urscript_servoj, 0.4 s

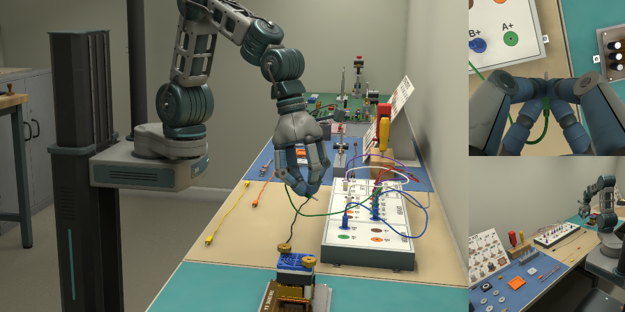R joints 46 -11 9 116 0 37 111, 514 -355 158, 26 -18 -95, -81 -57 -11, 6, tips 0 -9 156, 8 0 156, 0 16 155, -18 0 156. Torso joints 556. Base. Camera 617 -1551 525, -21 95 -24, 98 22 1
servoj([0.8036, -0.1960, 0.1502, 2.0240, -0.0012, 0.6496, 1.9408])
rq_move(245)
set_thumb([0.000, -0.009, 0.156])
set_index([0.008, 0.000, 0.156])
set_middle([0.000, 0.016, 0.155])
set_ring([-0.018, 0.000, 0.156])
set_torso([0.556])
set_base([0.000, 0.000, 0.0000])

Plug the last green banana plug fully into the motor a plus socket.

servoj([0.8279, -0.2367, 0.1635, 2.0138, -0.0307, 0.6372, 1.6741])
rq_move(255)
set_thumb([0.000, 0.008, 0.145])
set_index([-0.018, 0.000, 0.137])
set_middle([0.000, -0.007, 0.140])
set_ring([0.009, 0.000, 0.139])
set_base([0.000, 0.000, 0.0002])
